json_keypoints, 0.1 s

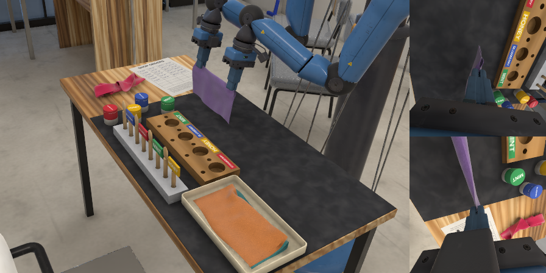R 387 -287 153, 21 3 -98, 97 14 21, 2. L 361 -100 155, 21 3 -98, 97 12 21, 1. Base. Camera 992 987 790, -37 -74 -56, -91 41 6
{"right": {"points": [361.9, -290.2, 270.6, 376.0, -288.6, 150.9, 397.4, -285.7, 155.5]}, "left": {"points": [336.0, -103.1, 272.6, 371.6, -98.5, 157.6, 350.8, -101.1, 153.1]}, "base": [0.0, 0.0, 0.000]}

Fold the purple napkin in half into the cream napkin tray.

{"right": {"points": [361.2, -290.1, 270.9, 376.2, -288.2, 151.4, 396.6, -285.4, 155.8]}, "left": {"points": [336.2, -102.4, 273.0, 371.7, -97.7, 158.0, 351.2, -100.4, 153.5]}}
